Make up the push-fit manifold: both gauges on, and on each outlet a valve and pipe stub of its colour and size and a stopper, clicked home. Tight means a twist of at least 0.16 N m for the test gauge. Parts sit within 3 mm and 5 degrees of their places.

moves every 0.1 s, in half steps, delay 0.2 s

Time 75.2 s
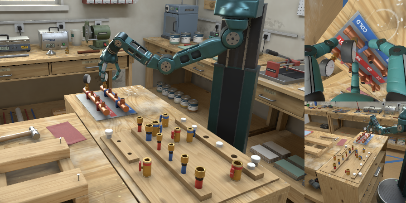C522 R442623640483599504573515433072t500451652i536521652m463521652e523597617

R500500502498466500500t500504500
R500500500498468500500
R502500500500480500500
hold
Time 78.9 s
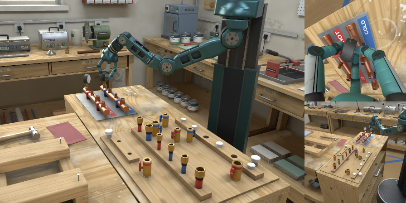C522 R443623640483599498590514458020t500467653i507504653m488507655e526599622

Rt500524490i476486479m528484477
Rt500526489i475486478m530483475
hold
hold
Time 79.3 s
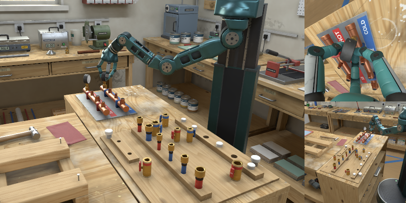C522 R443623640484599498590514458013t500468652i503502651m492505652e526599622

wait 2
R498498502500504502500
R496498501500518502500
R496498499500532502500
R495498497500540502500
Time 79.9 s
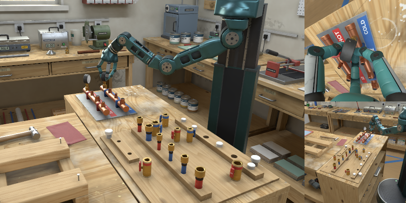C522 R443623640484599498589514457013t500468652i503502651m492504652e526599622

R493498497500542502500
R493498497502542502500
R493498497502542502500
R493498497500544502500
